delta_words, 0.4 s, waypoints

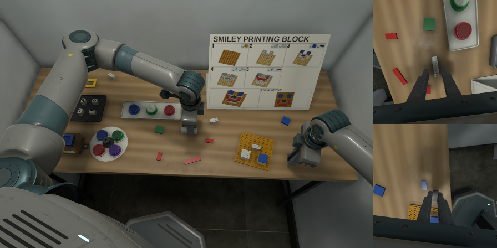R 354 821 291, 0 100 1, -29 1 -96, 15. L -4 828 428, 0 100 0, 8 0 100, 34. Base. Camera 878, -2 88 47, 100 3 0

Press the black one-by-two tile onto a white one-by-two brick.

R left 86 up 15 away 48 cw 1 close 15 L away 1 tipaway 0
